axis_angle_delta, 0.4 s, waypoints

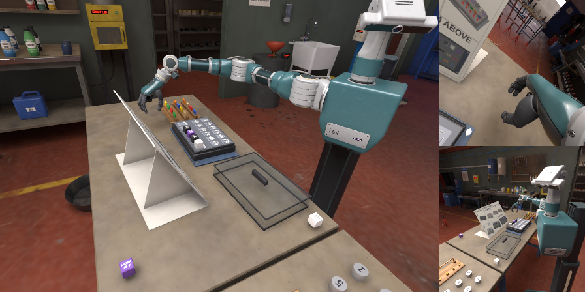R 327 -752 99, 1 1 -100, 94 -35 1, 46, tips 15 16 124, 24 77 125, 6 77 125, -10 41 66, -22 39 59. Base. Camera 921 117 545, -67 -52 -53, -64 77 5

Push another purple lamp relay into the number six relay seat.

position: 4.1 14.7 0.0; gripper: 4.7; thumb: -0.1 -0.1 0.0; index: 0.0 0.0 0.0; middle: 0.0 0.0 0.0; ring: 0.0 0.0 0.0; little: 0.0 0.0 -0.1
base: 0.0 0.0 0.0
